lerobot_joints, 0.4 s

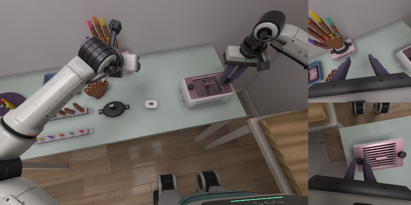R joints 88 26 -80 76 -94 98 -120, 547 -146 101, 0 0 -100, 19 98 0, 23. L joints 101 58 -91 104 -103 69 37, 591 268 181, 55 -11 -83, -19 -98 0, 70. Torso joints 299. Camera 214 187 642, 42 -2 -91, -7 -100 -2
{"right_j1.pos": 87.8, "right_j2.pos": 25.8, "right_j3.pos": -79.8, "right_j4.pos": 75.6, "right_j5.pos": -94.4, "right_j6.pos": 98.4, "right_j7.pos": -119.9, "right_grip.pos": 18, "left_j1.pos": 100.6, "left_j2.pos": 58.4, "left_j3.pos": -90.6, "left_j4.pos": 103.7, "left_j5.pos": -102.6, "left_j6.pos": 68.8, "left_j7.pos": 37.3, "left_grip.pos": 55, "t1.pos": 299.3}

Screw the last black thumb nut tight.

{"right_j1.pos": 87.1, "right_j2.pos": 25.7, "right_j3.pos": -78.6, "right_j4.pos": 75.4, "right_j5.pos": -95.2, "right_j6.pos": 99.2, "right_j7.pos": -65.3, "right_grip.pos": 0, "left_j1.pos": 100.6, "left_j2.pos": 58.4, "left_j3.pos": -90.6, "left_j4.pos": 103.7, "left_j5.pos": -102.6, "left_j6.pos": 68.8, "left_j7.pos": 37.3, "left_grip.pos": 55, "t1.pos": 299.4}
